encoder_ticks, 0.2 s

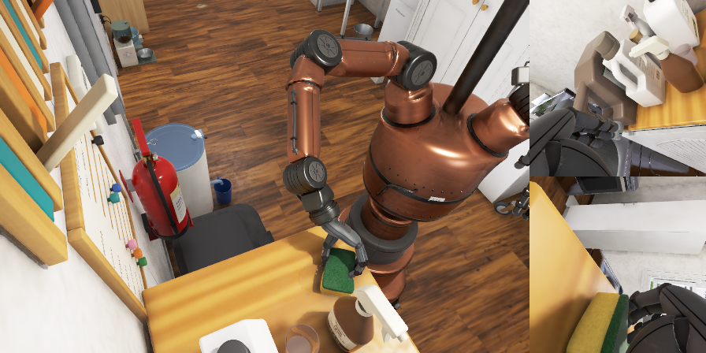R joints 44 55 51 82 -7 37 -125, 616 -184 18, 61 15 -78, -13 99 9, 47, tips 12 7 105, 18 67 106, 3 67 105, -11 62 102. L joints -38 22 -7 78 -36 61 38, 513 19 301, 0 0 -100, -100 0 0, 81, tips 13 10 103, 18 -89 104, 3 -89 105, -11 -90 102. Torso joints 443. Camera 965 -249 739, -56 -20 -80, -38 93 4
2548,2670,2624,2977,1964,2473,629,47,12,7,105,18,67,106,3,67,105,-11,62,102,1612,2297,1971,2933,1634,2741,2486,81,13,10,103,18,-89,104,3,-89,105,-11,-90,102,443

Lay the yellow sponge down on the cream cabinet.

2552,2660,2626,3015,1966,2446,637,30,13,16,105,17,64,105,4,63,105,-11,61,102,1612,2297,1971,2932,1634,2741,2486,81,13,10,103,18,-89,104,3,-89,105,-11,-90,102,443
